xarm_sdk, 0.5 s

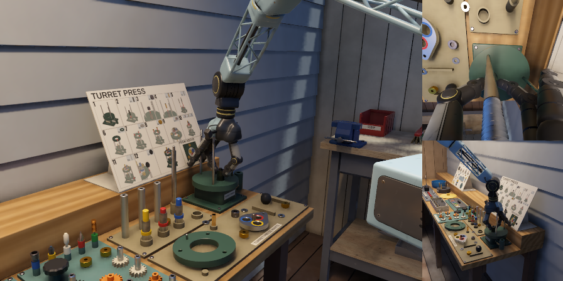R 894 15 109, 6 4 -100, 92 40 7, 18, tips 0 -23 175, 30 106 172, 0 19 177, -30 106 172. Camera -99 604 488, 85 -47 -24, -48 -88 2
arm.set_servo_cartesian([894.4, 14.8, 109.2, 176.1, -0.5, 113.4])
arm.set_gripper_position(102)
arm.move_thumb(0.0, -22.8, 174.9)
arm.move_index(30.3, 106.1, 171.6)
arm.move_middle(0.0, 18.8, 177.3)
arm.move_ring(-30.3, 106.1, 171.5)

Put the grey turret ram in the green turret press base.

arm.set_servo_cartesian([894.8, 14.9, 108.4, 176.0, -0.5, 113.4])
arm.set_gripper_position(111)
arm.move_thumb(0.0, -23.3, 175.4)
arm.move_index(30.3, 107.2, 171.0)
arm.move_middle(0.0, 19.9, 177.3)
arm.move_ring(-30.3, 107.2, 171.0)
